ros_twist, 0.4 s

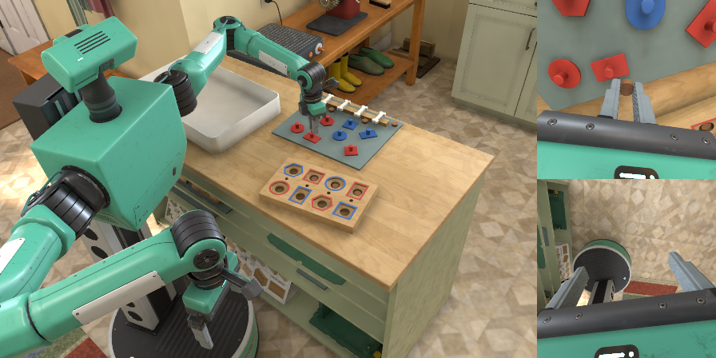R 523 -335 1133, 0 0 -100, 0 -100 0, 110. L 394 531 895, 1 1 -100, 69 -73 0, 18. Base. Camera 851 -691 1882, -35 65 -68, 92 39 -10

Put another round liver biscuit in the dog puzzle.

right_twist: {linear: {x: 0.000, y: -0.001, z: 0.000}, angular: {x: 0.00, y: 0.00, z: 0.00}}
right_gripper: {position: 0.110}
left_twist: {linear: {x: -0.011, y: -0.228, z: -0.001}, angular: {x: 0.00, y: 0.02, z: 0.00}}
left_gripper: {position: 0.017}
cmd_vel: {linear: {x: 0.000, y: 0.000}, angular: {z: 0.000}}
